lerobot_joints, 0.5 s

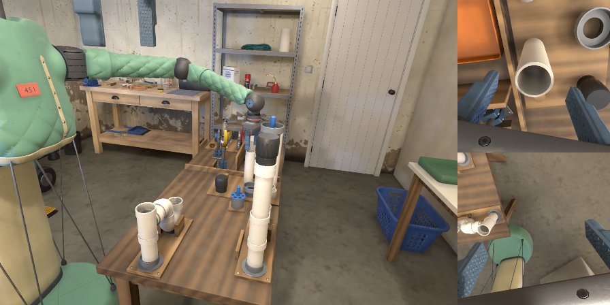R joints 135 58 -117 92 -67 101 -149, 759 -462 659, 0 0 -100, 0 -100 0, 110. L joints 87 54 -99 87 88 -78 11, 860 421 209, 0 0 -100, -38 -92 0, 76. Torso joints 762. Base. Camera 946 -785 655, -15 91 -38, 98 18 5
{"right_j1.pos": 134.9, "right_j2.pos": 57.6, "right_j3.pos": -117.4, "right_j4.pos": 91.6, "right_j5.pos": -67.1, "right_j6.pos": 100.7, "right_j7.pos": -149.4, "right_grip.pos": 100, "left_j1.pos": 86.6, "left_j2.pos": 53.8, "left_j3.pos": -98.6, "left_j4.pos": 86.5, "left_j5.pos": 88.4, "left_j6.pos": -77.9, "left_j7.pos": 10.7, "left_grip.pos": 69, "t1.pos": 761.8, "forward.pos": 0.0, "left.pos": 0.0, "turn_left.pos": 0.0}

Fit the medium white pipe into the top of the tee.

{"right_j1.pos": 134.8, "right_j2.pos": 57.7, "right_j3.pos": -117.4, "right_j4.pos": 91.9, "right_j5.pos": -67.2, "right_j6.pos": 100.5, "right_j7.pos": -149.3, "right_grip.pos": 100, "left_j1.pos": 84.8, "left_j2.pos": 53.1, "left_j3.pos": -99.7, "left_j4.pos": 85.5, "left_j5.pos": 87.6, "left_j6.pos": -75.3, "left_j7.pos": 10.6, "left_grip.pos": 69, "t1.pos": 765.3, "forward.pos": 0.0, "left.pos": 0.0, "turn_left.pos": 0.0}
